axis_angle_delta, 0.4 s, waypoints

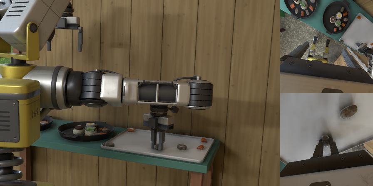R 340 -406 19, -1 0 -100, -54 -84 0, 21. L 402 -31 372, 0 0 -100, 0 -100 0, 110. Base. Camera -944 -415 422, 99 6 -16, 7 -100 3

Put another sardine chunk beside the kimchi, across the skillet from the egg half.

right position: 1.0 3.5 3.7; rotation: 0.03 -0.06 1.00 1.9; gripper: 1.9
left position: 0.0 0.0 0.0
base: 0.0 0.0 0.0
